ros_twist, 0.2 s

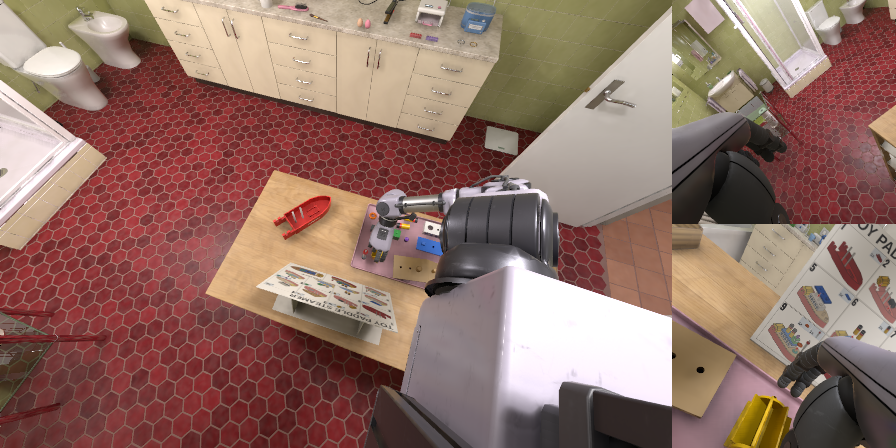R 122 -405 79, 0 0 -100, -5 100 0, 68, tips 15 5 125, 24 89 126, 5 89 125, -11 40 66, -27 38 60. L 242 294 698, 0 0 -100, -100 0 0, 96, tips 15 12 123, 26 -105 124, 5 -106 125, -16 -106 122, -40 -102 103. Base. Head -69 65. Camera 181 -56 980, 15 -39 -91, -94 -35 0

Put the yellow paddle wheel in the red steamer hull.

right_twist: {linear: {x: 0.000, y: -0.004, z: -0.040}, angular: {x: 0.00, y: 0.00, z: 0.00}}
right_gripper: {position: 0.069}
right_thumb: {thumb_x: 0.000, thumb_y: 0.000, thumb_z: 0.000}
right_index: {index_x: 0.000, index_y: 0.000, index_z: 0.000}
right_middle: {middle_x: 0.000, middle_y: 0.000, middle_z: 0.000}
right_ring: {ring_x: 0.000, ring_y: 0.000, ring_z: 0.000}
right_little: {little_x: 0.000, little_y: 0.000, little_z: 0.000}
left_twist: {linear: {x: 0.000, y: 0.000, z: 0.000}, angular: {x: 0.00, y: 0.00, z: 0.00}}
left_gripper: {position: 0.096}
left_thumb: {thumb_x: 0.000, thumb_y: 0.000, thumb_z: 0.000}
left_index: {index_x: 0.000, index_y: 0.000, index_z: 0.000}
left_middle: {middle_x: 0.000, middle_y: 0.000, middle_z: 0.000}
left_ring: {ring_x: 0.000, ring_y: 0.000, ring_z: 0.000}
left_little: {little_x: 0.000, little_y: 0.000, little_z: 0.000}
cmd_vel: {linear: {x: 0.000, y: 0.000}, angular: {z: 0.00}}
head: {pan: 0.00, tilt: 0.00}
